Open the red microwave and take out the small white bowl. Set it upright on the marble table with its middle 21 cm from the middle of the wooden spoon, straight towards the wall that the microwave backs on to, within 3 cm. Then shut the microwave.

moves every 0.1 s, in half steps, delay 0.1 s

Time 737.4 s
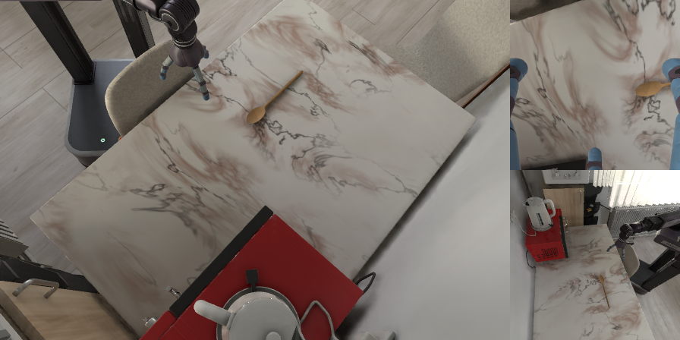C570 R464734410500600500600500504142t500418647i571541647m429541647e443673424

hold
R497500489498498499500t500506500i495497500m505497500
R493500470494494500500t500512500i490494500m510494500
R487500445490490499500i490494500m510494500
R479498424485486499500t500509499i491495499m509495499
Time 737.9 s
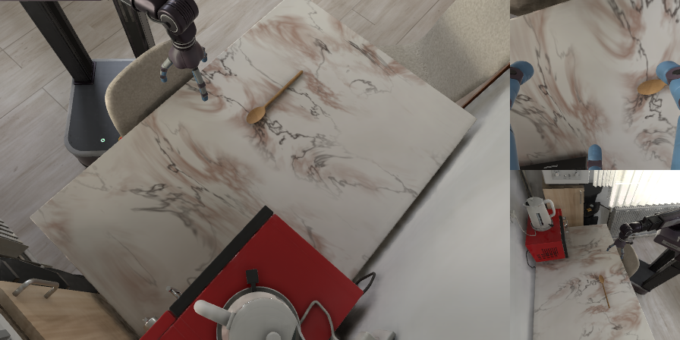C570 R463734407500600498600500507131t500427647i564537647m436537647e442673423

R473498403484482499500t500506500i491495500m509495500
R471496389480480498500t500506500i490495500m510495500
R468494380478478497500t500506500i490494500m510494500
R467492376477478494500t500507500i490494500m510494500
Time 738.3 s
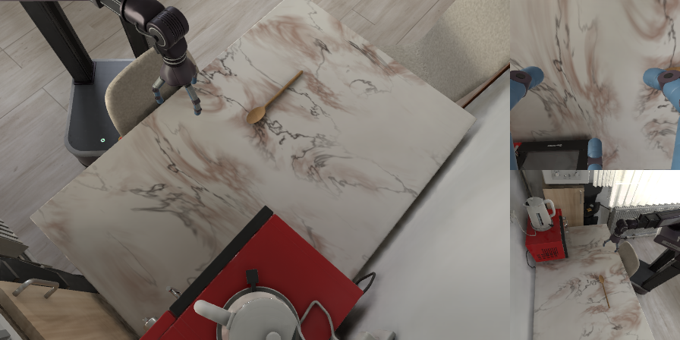C570 R459734389502599488598500517109t500435647i553531647m447531647e438673414

R465490375477476494500t500507500i490494500m510494500
R465488375477476494500t500508500i490494500m510494500
R467488376477476492500t500508500i490494500m510494500
R467486376477478492500t500509500i490494500m510494500
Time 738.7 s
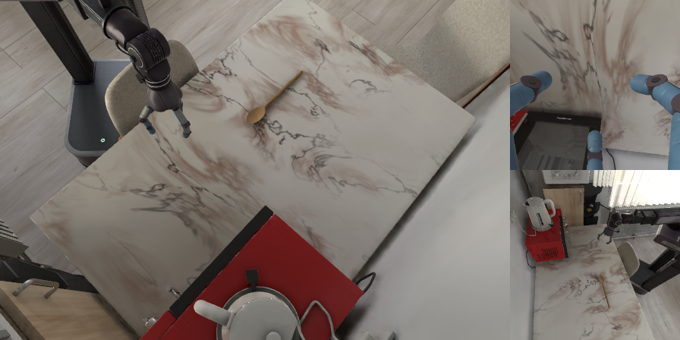C570 R453732367509596475595500532085t500444647i541524647m459524647e431673401

R467484376478478491500t500509500i489494500m511494500
R465482375478478491500t500509500i489494500m511494500
R465480377478478491500t500512500i490494500m510494500
R465480377478478489500t500512500i495497500m505497500
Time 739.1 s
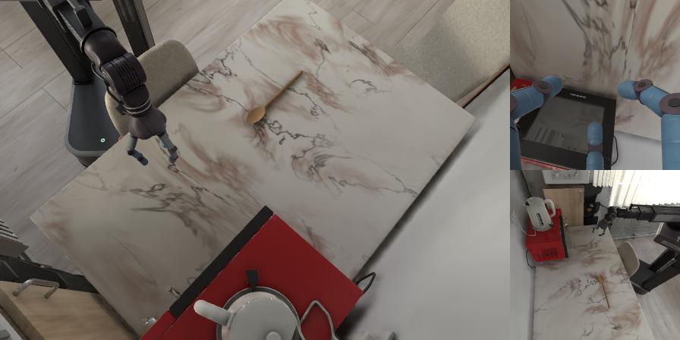C570 R448729344518592465589499545059t500455647i529517647m471517647e422673387

R467478377480478489500t500512500i496498500m504498500
R465476375481478487500t500506500
R465474375481478487500t500506498i490494496m510494496
R465474375481478487500t500503500i499500500m500499500
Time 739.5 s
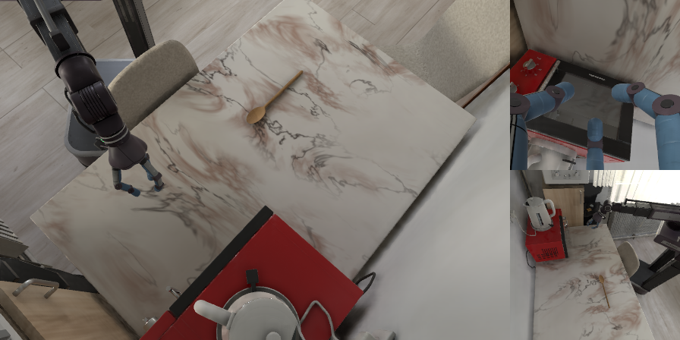C570 R442725321530585458582499557044t500467647i524514647m476514647e412673371

R467472377482478486500t500503499i497498499m503498499
R468472380482478486500t500509498i492495497m508496497
R469474389484480486500t500501501i503501501m497502501
R472476400485482487500t500500501
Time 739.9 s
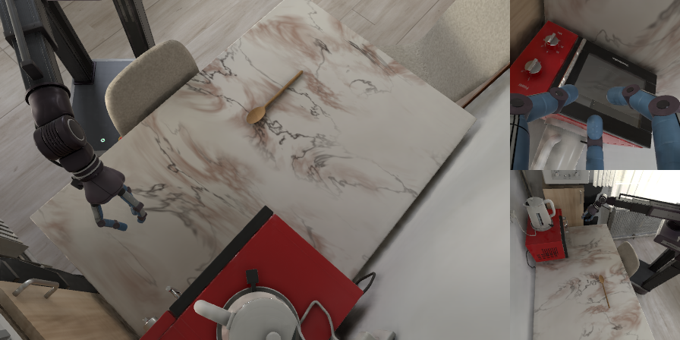C570 R436720299543577454573500568029t500474645i518510644m482510644e401673353

R478480421489486490500
R484484440490488491500
R491488463
Ri501501500
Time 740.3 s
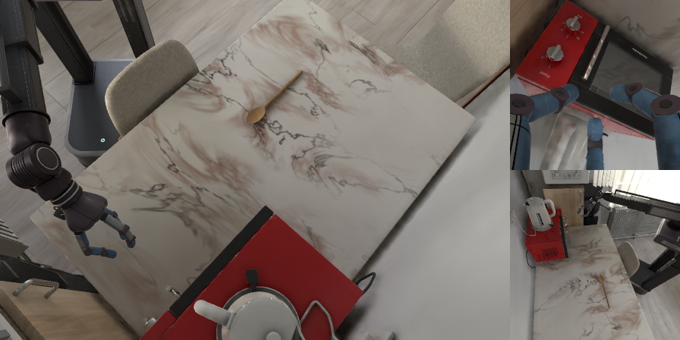C570 R433717286552571453567500575040t500472646i524513647m476514647e393673339

hold
hold
R500500500
R500508500e500508500
R500520500e500520500
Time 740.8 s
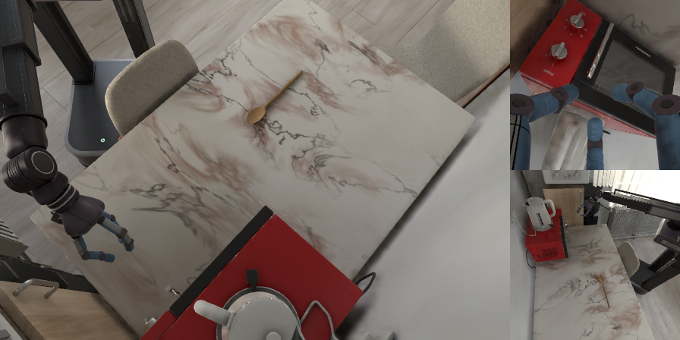C570 R433716284553571453566500575040t500472647i524514647m476514647e392673337

R500536500e500536500
R500550500e501546498
R500562500e503552497
R500566500e504554495
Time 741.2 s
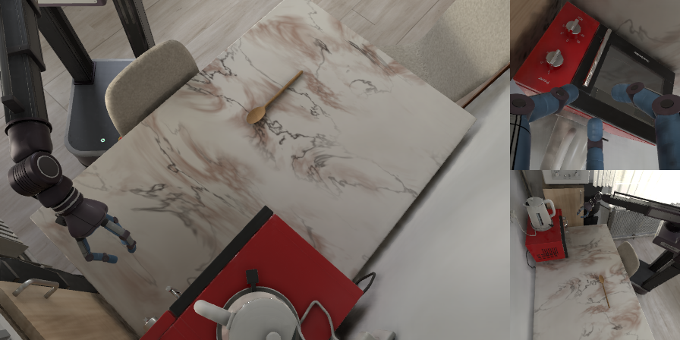C570 R433723284553571453566500575040t500472647i524514647m476514647e392678337

R500566500e504554495
R500564500e503554497
R500562500e501554498
R500562500e501554498
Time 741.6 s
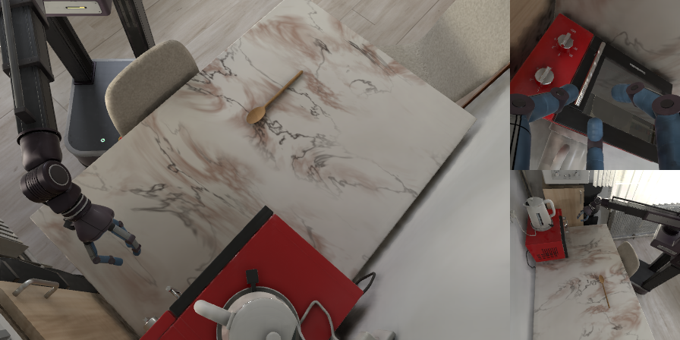C570 R433735284552572454566500575040t500472647i524514647m476514647e393691336

R500562500e501554498
R498560499e500554500
R500560500e500554500
R500560500e500554500
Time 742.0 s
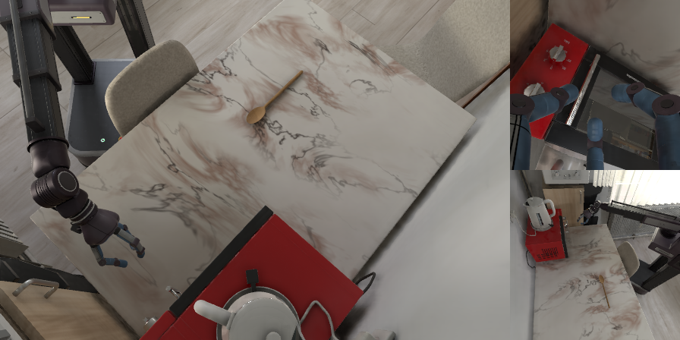C570 R433744284552572454566500575040t500472647i524514647m476514647e393698336

R500558500e500554500
R500550500e497554503
R498536499e494542504
hold
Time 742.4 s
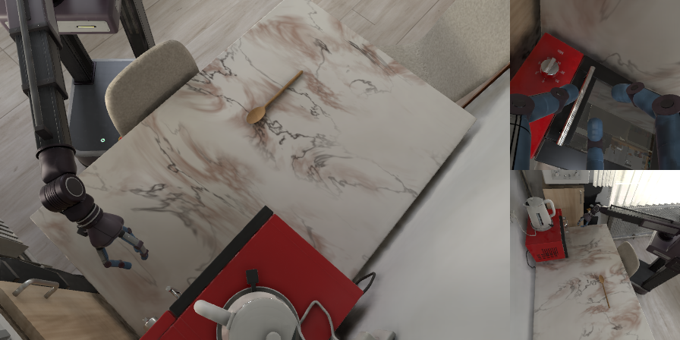C570 R433753284553571453566500575040t500472647i524514647m476514647e393708336

R500504500
hold
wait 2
R514500490
R532500479
